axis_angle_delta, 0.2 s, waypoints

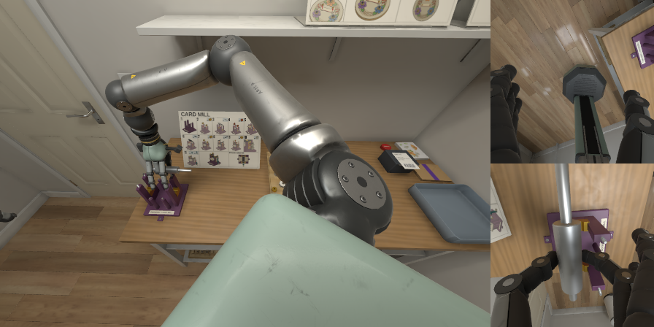R 600 -215 199, -2 3 -100, -58 81 3, 22, tips 0 -24 144, 23 78 145, 0 16 145, -23 81 144. L 595 192 372, 0 0 -100, 0 -100 0, 126, tips 0 76 145, 23 -74 147, 0 -74 147, -23 -74 147. Base. Head -54 48. Camera 104 -64 702, 39 -54 -75, -81 -59 0

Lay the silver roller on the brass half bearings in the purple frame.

right position: 2.5 3.7 -0.1; rotation: 0.27 -0.96 0.06 0.4; gripper: 0.8; thumb: 0.0 2.9 -1.3; index: 0.0 0.0 0.0; middle: 0.0 -4.3 -2.8; ring: 0.0 0.0 0.0
left position: 0.0 0.0 0.0; rotation: -0.91 0.39 -0.15 0.1
base: 0.0 0.0 0.0
